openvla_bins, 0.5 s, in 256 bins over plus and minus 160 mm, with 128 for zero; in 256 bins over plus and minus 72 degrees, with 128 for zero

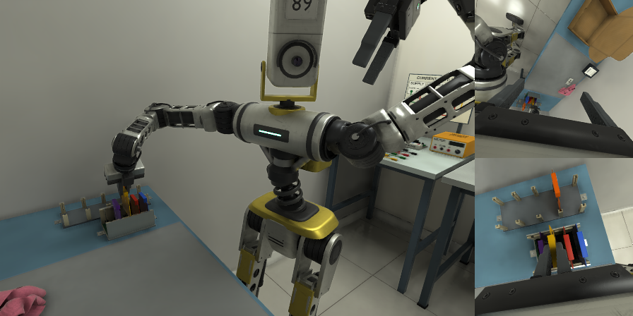R -380 109 952, -28 70 66, 82 -18 55, 11. L 215 -148 471, -40 89 24, -50 1 -86, 110. Base. Camera 561, 1 -94 -33

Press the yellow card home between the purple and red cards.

127 160 140 128 128 128 0 128 128 128 128 128 128 255 128 128 128
